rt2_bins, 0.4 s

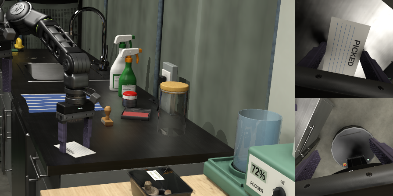R 389 43 204, 0 0 -100, 0 -100 0, 110. L 540 239 12, 0 0 -100, -42 -91 0, 76. Camera 1322 -1008 541, -39 89 -24, 91 41 6

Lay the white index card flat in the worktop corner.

0 128 128 128 128 128 128 0 128 127 128 127 129 128 52
